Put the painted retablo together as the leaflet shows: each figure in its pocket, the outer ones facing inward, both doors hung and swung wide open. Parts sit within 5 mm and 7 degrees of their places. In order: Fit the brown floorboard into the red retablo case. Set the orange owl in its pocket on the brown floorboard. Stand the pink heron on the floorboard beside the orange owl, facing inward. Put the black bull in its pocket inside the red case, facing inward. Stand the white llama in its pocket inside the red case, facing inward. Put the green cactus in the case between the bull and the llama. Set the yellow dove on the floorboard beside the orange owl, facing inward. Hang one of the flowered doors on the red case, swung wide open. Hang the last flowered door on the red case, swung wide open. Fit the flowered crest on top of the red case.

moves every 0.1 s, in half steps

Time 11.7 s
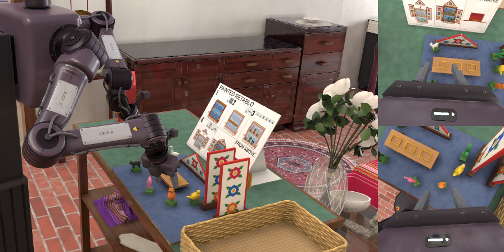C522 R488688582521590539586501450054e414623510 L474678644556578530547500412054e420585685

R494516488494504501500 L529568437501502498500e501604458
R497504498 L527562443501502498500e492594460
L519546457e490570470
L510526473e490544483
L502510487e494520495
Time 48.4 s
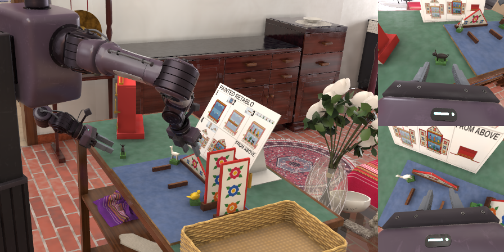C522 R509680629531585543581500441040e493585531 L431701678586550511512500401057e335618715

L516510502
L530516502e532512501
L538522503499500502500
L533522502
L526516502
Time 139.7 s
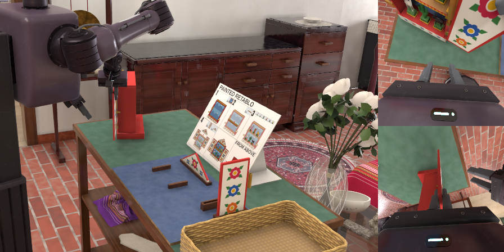C522 R429659706496590543400500491006e475562624 L400680710545585527551500414041e303582709

R505514496
R501508496500498500500
hold
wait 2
R500500497500500500522
hold
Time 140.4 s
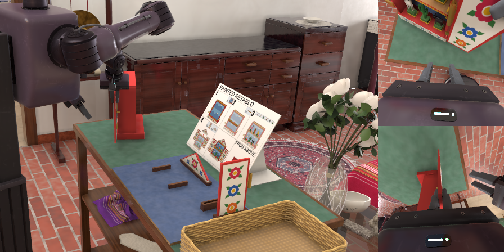C522 R430661706494591542401500487006e475563624 L400680710545585527551500414041e303582709

hold
hold
hold
hold
hold
hold
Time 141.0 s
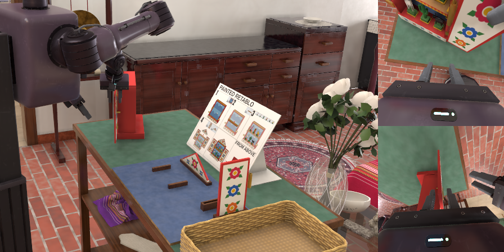C522 R430661706494591542401500487028e475563624 L400680710545585527551500414041e303582709

R502492494
R501484491
R502470484
R503454475500498500500
R510450470502492497503
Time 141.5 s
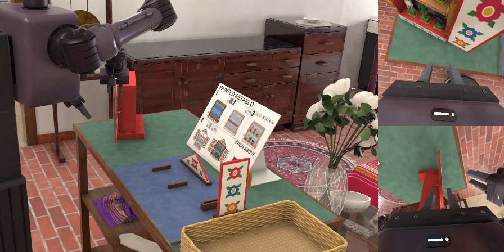C522 R430654702494591542401500486028e477559621 L400680710545585527551500414041e303582709

R518462466502484494500e514464471
R527478463501474488500
R537494463503462482500
R544508463504452481500
R550518462505446479500
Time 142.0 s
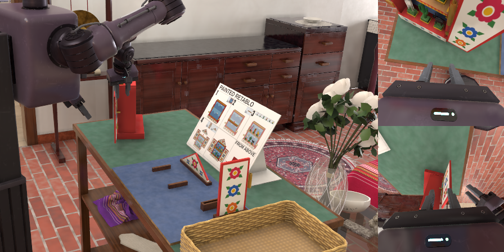C522 R440651693493590543413515454031e483552611 L400680710545585527551500414041e303582709

R554522460505444476500e519486464
R552522459505444476500e515484466
R551520461505444476500e523500462
R551522461505444476500e539528454
R553522462505444476500e543542447
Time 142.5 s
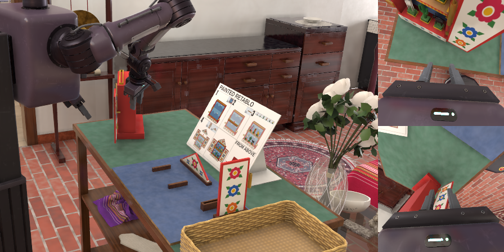C522 R455658682490590542454534418031e490552599 L400680710545585527551500414041e303582709

R554524460505442476500e541546443
R552524459506442475500e532542449
R551522461506444475500e527538450
R550522462505444476500e523538448
R552522463507442478500e520538445
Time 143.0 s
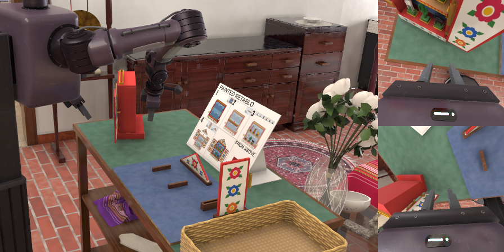C522 R469664672488590541512542410031e499563584 L400680710545585527551500414041e303582709

R553522462508442476500e514524451
R554522460508444476500e509520457
R553522462508444476500e509524454
R550522462509442477500e507528453
R550520462509442477500e504520461
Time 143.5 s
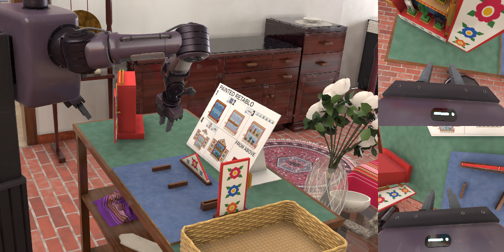C522 R484671662485590541565540435031e502570570 L400680710545585527551500414041e303582709

R553522462509444477500e502522464
R552522463509444477500e502522464
R550522462509442477500e501520468
R553520462509442477500e500518473
R551524461509444477500e499514482
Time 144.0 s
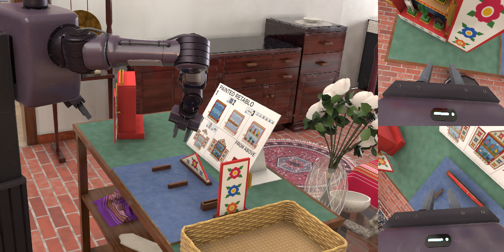C522 R499677652483590540595525483031e502575560 L400680710545585527551500414041e303582709

R550522462509444477500e499514484
R552522463509442477500e500514490
R552522463509444477500e501514491
R549520464508446479500e501514496
R538516468507456483500e499506502
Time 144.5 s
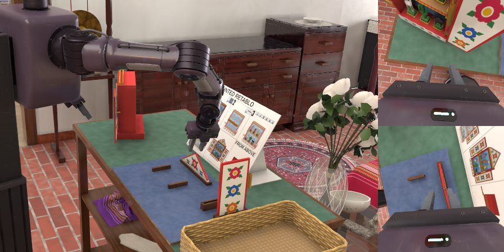C522 R513684642481590538593505535031e502579556 L400680710545585527552500414041e303583708

R525510479505470489500e502504504
R513504489503484492500e500506503
R504502495
hold
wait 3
R497498500
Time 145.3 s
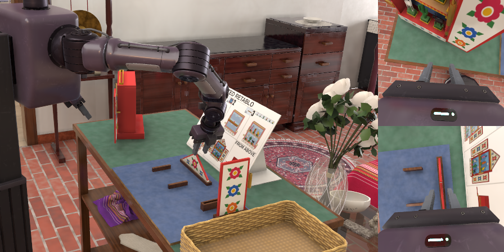C522 R515685640481591538589500545031e502580556 L400680710545585527551500414041e303582709

R496498502
hold
hold
hold
R496508502
R494518508500498500500
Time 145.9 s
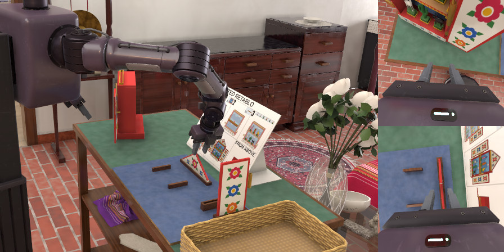C522 R515685641481591538589500545031e502580556 L400680710545585527551500414041e303582709

R491532516
R489544522
R490546520
R490538517501500498500
R493526510
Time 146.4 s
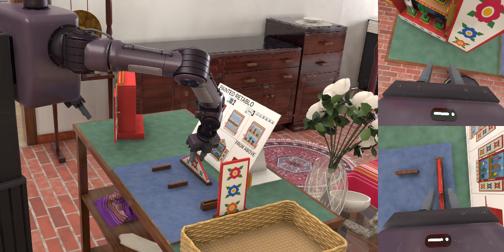C522 R513696646481591538589500546031e502586564 L401680710545585527551500414041e303582709

R496514505501500498468
hold
R498500499500500500500
hold
hold
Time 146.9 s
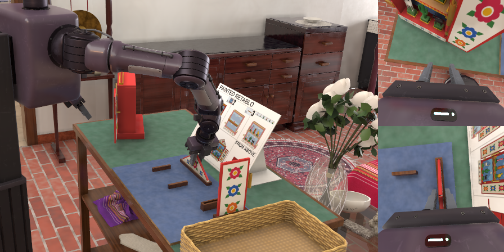C522 R512699647481591538589499546013e502587566 L400680710545585527551500414041e303582709

hold
hold
hold
L500496497
R498490499 L507486500497496498500
R498478499 L516472505495488496500
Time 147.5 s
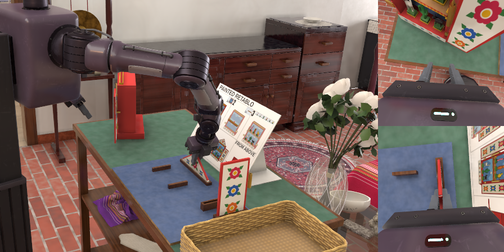C522 R512698647481591538589499546007e502587565 L401679710545585527553499415041e303582709

R498460496 L531448508491478496500
R496444492 L545426510486470492500
R483430485 L552412513484466491500
R472422474 L555408516486462492500
R466418468 L555408516485460494500e585496553
